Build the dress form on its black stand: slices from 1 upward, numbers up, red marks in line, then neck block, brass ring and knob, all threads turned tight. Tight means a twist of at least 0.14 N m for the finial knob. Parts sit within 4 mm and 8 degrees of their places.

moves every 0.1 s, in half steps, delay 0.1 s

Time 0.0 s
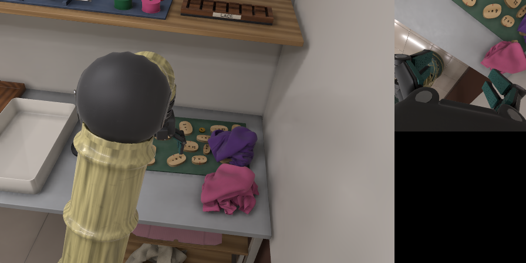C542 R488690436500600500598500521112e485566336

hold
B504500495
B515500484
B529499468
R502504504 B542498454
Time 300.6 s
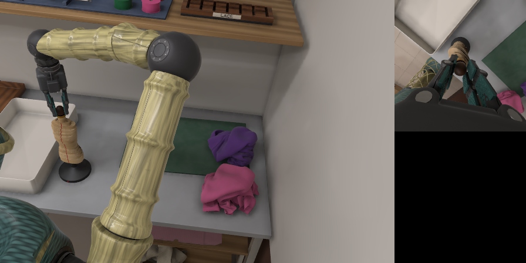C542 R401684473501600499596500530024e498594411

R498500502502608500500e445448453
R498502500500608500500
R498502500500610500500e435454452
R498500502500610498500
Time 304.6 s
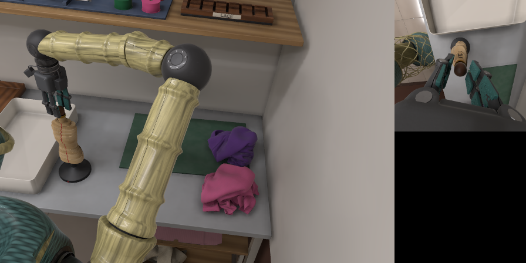C542 R400684473501600499537500593037e505605418

R500500500500392500500e522552533
R500500498500392500500e520556533
R500502500500394500500
R500502500500394500500e513550528
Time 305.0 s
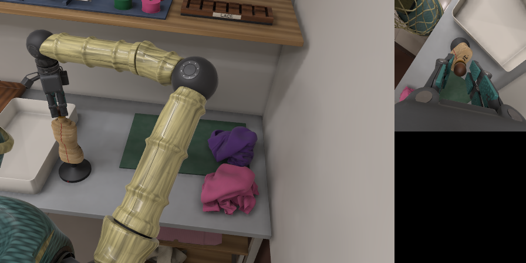C542 R400684473501600500456501590037e510617426

R500500498500392500500
R500500500500392500500e509548525
R500500500500408500500
R500502500500434498500e502530514
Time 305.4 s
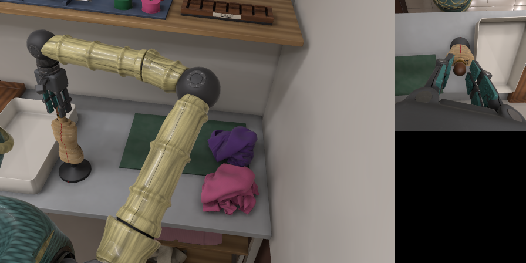C542 R401684473501600500405501531037e513627431

R498500500500462500500
R498500500500484500500
hold
hold
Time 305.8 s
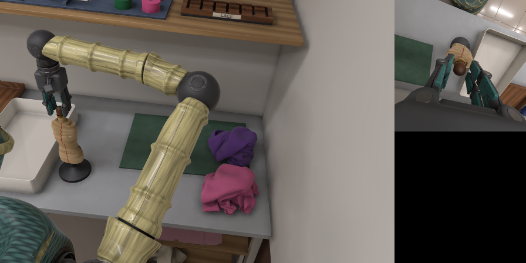C542 R401684473501600500400501506037e514631433

R500500500500502500481
hold
R500500500500500500500
hold
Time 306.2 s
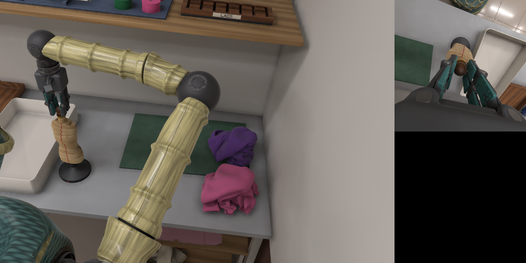C542 R401684473501600500400501506024e514631433

R498498498500502500500
R498500498500518500493
R498500498500538500504e497484494
R496500498500568500500
R496500498500596500500e492462481
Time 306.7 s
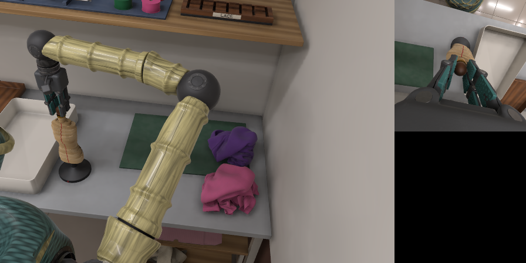C542 R401684473501600500402501520024e514629432

R496500498500606500500
R496500500500608500500e489454477
R496500500500610500500
R496500500500608500500e483450472
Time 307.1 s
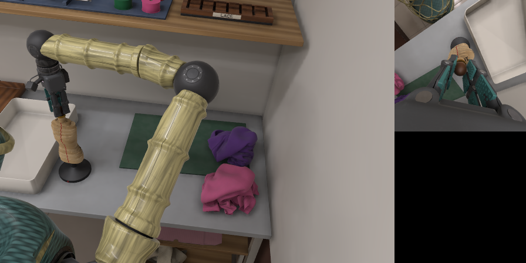C542 R401684473501600500444501583024e511620428

R496500500500608500500
R498500500500610500500e480450467
R498500500500610500500
R496500500500610500500e472446465
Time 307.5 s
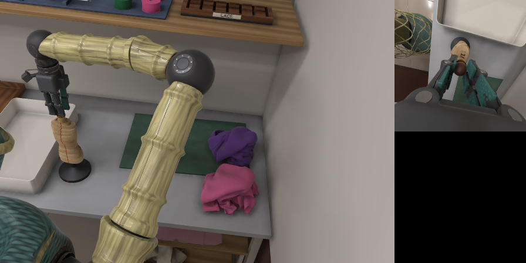C542 R400684473501600499523500597024e507609421

R496500500500608500500
R498500502502610500500e464446462
R498500502502610500500
R498500502500608500500e455448457
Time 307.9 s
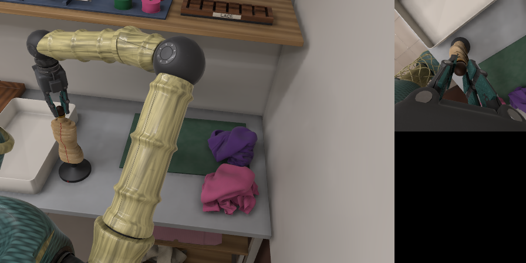C542 R400684473501600499588500548024e500597413

R498500500500608500500
R498500500500608500500e443448453
R498500500500608500500
R498500502500608500500e433454450
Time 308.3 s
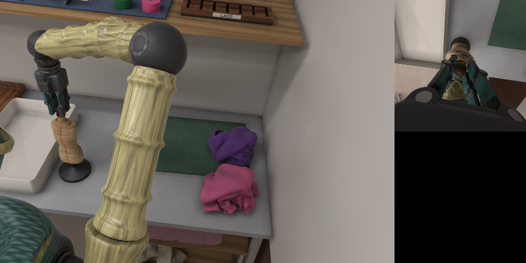C542 R401685473500600499595499469024e489585403

R498500502502608498500e429460450
R500500500502610498500
R500500500500610500500e417464448
R498500500500608500500
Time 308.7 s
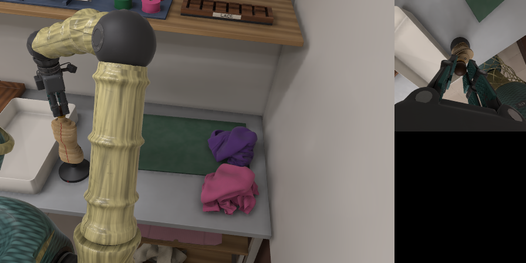C542 R401685473501600499541499409024e473576392

R500500500500608498500e411476450
R500500500500604498500
R500500500500580498500
R500500500502550498500e452494476
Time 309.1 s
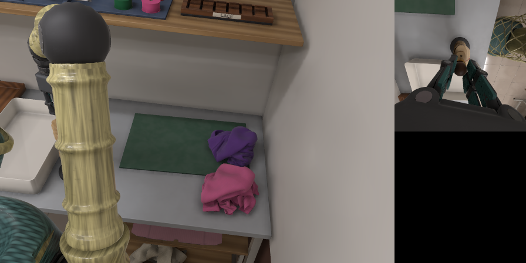C542 R401685473500600499461499408024e454571382

R500500500502526500500
R500500500500508500500
hold
hold
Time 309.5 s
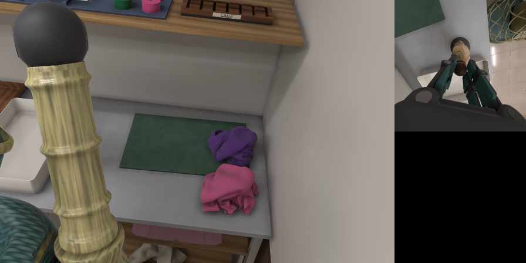C542 R401685473500600499440500420024e448570379

R500500500500500500513
hold
hold
hold
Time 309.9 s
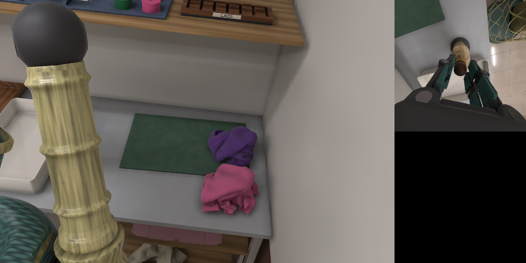C542 R401685473500600499440500420037e448570379

R500500500500490500500
R500500500500472500500
R500500500500446500500
R500500500500418500500e572512536
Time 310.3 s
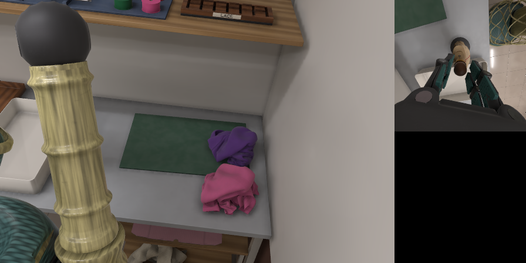C542 R401685473501600499449500414037e450570380

R500500502500400500500
R500500502500394500500e589524550
R498498500500392500500
R498500500500392500500e582536554
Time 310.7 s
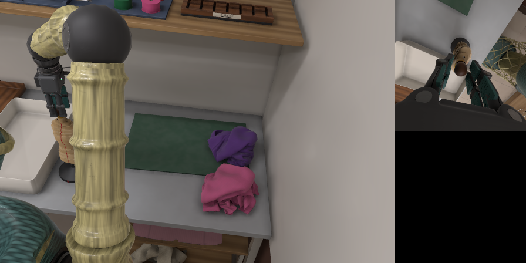C542 R401685474501600500517500402037e467574389

R498500500498392500500
R498500500498394502500e572544553
R498500500500392502500
R500502500500392500500e561552549
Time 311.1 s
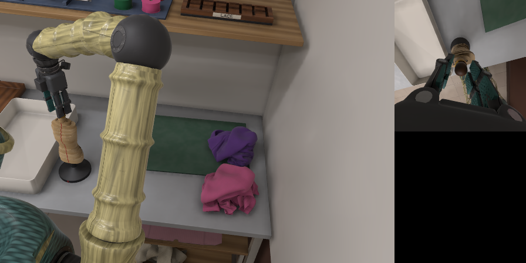C542 R400684474501600500584499446037e484582400

R498500498500392500500
R498500500500394500500e551554548
R498500500500392500500
R498502500498392500500e539556543
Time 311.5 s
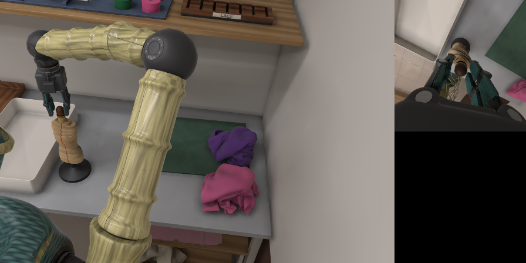C542 R400684473501600500597499526037e497594410

R498500498500392500500e536558540
R500500498500392500500
R500500498500394500500e528554535
R498500498500392500500
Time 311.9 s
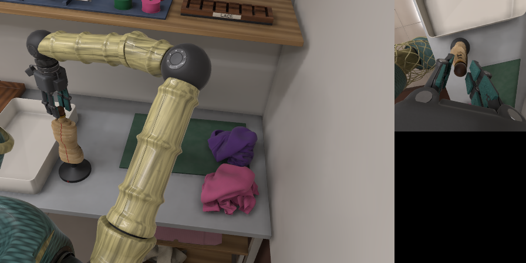C542 R400685473500600500546500589037e505605419

R500502500500392500500e522554535
R500500498500392500500
R500500498500394500500e515550528
R500500500500392498500e513554530
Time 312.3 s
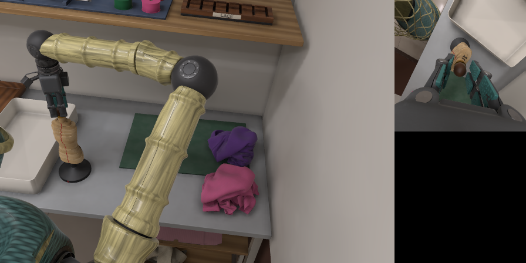C542 R400684473500600500466501594037e510617426

R502502502500392498500
R500500500500392500500e509548523
R498500498500408500500
R500500500500434500500
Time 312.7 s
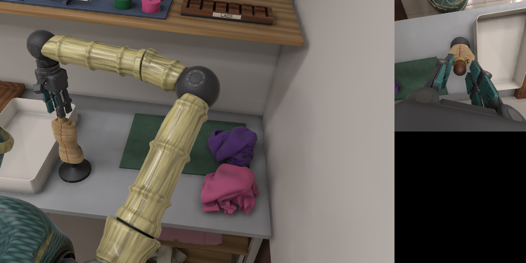C542 R400684473501600500408501539037e513628432

R500500500500462500500e503518510
R500500500500486500500
hold
hold
